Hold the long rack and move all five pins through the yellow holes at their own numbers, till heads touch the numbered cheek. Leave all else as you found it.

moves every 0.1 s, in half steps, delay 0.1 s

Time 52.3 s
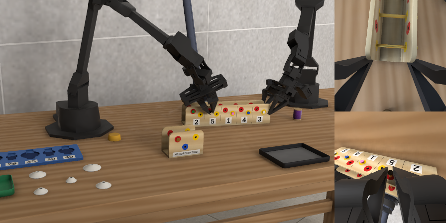C515 R536588572533581549410543489009 L586595594451587494483497598060

R521484453
R521484443
R522484431499502492500
R524484425
R524484425
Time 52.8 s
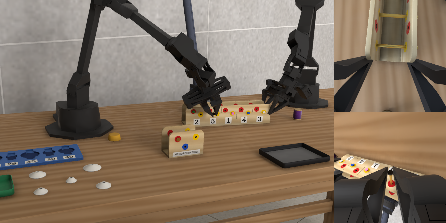C515 R538588562533580549411544489009 L586595594451587494483497598060

R524484428
R531492436
R540500447
R550510470
R556514490
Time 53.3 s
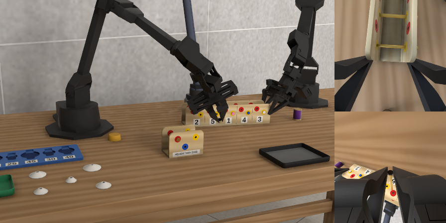C515 R541590552534580549411544490009 L586595594451587494483497598060

R552508504
R543498515
R526482522
R513470520
R506468515
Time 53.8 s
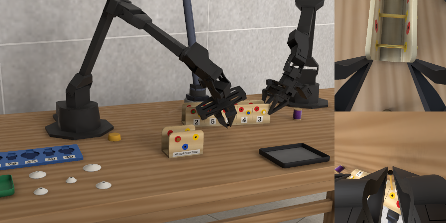C515 R547594553533580549411544490009 L586595594451587494483497598060

hold
R505468506
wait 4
R504466508
R502460511
R499458514
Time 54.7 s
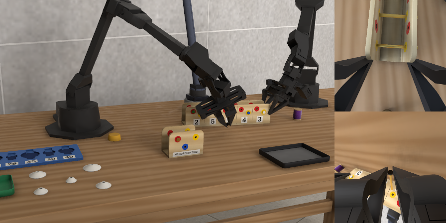C515 R547593553533580549411543490009 L586595594451587494483497598060

R498458516
R499462514
R500466513
hold
hold
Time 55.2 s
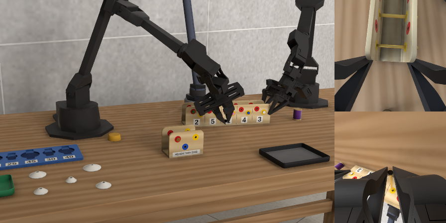C515 R546591555534580549411544490009 L586595594451587494483497598060

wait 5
R505470506
R506470509
R504470511
R504472511
R504472511
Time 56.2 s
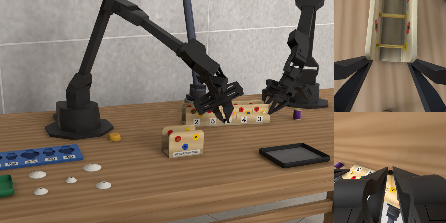C515 R545591556533580549411543490009 L586595594451587494483497598060

hold
R506472509
R506472509
R506474512
R505474514
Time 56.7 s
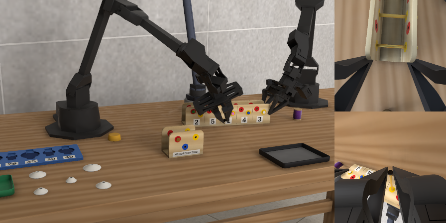C515 R545591557533580549410543490009 L586595594451587494483497598060

R504472518
R503472522
hold
hold
hold
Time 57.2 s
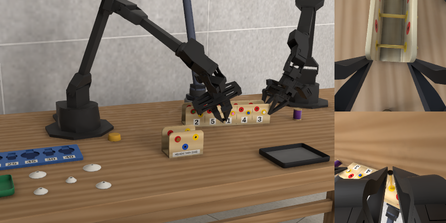C515 R545591559533580549411543489009 L586595594451587494483497598060

hold
R505472514
R500472523
R500472533
R500472540 L496492495
R501472541
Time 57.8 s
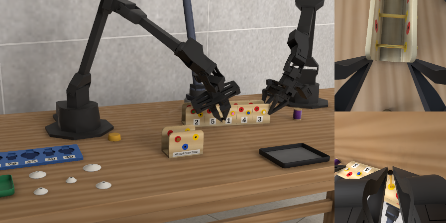C515 R544591562533580549411543490009 L586595594451587494483497598060

R501472538
R501472531
R502474524
R504474518
hold
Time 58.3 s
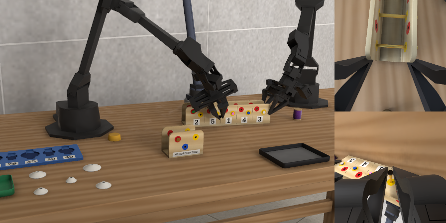C515 R543591568533581549411543489009 L586595594451587494483497598060

hold
hold
R505472506501500496500
hold
hold
hold
